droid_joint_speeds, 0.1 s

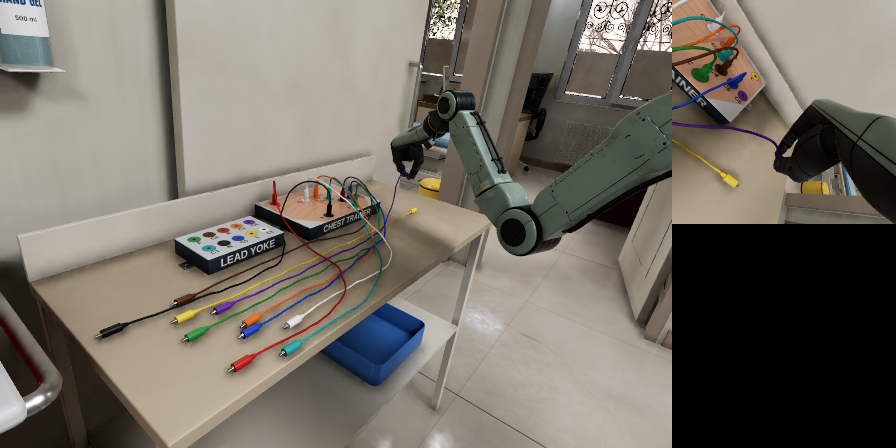R joints 4 28 106 -3 -88 -30, 726 -54 116, 17 -34 -92, 95 31 6, 0, tips 18 42 148, 22 67 150, 8 54 76, -14 51 68. Torso joints 548. Base. Camera -114 749 424, 76 -52 -40, -53 -85 9

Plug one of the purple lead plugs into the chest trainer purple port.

[0.20, 0.50, -0.59, 0.88, -0.33, 0.59, 1.00, 0.000, 0.000, 0.000, 0.000, 0.000, 0.000, 0.000, 0.000, 0.000, 0.000, 0.000, 0.000, 0.000, 0.000, 0.000, 0.00]
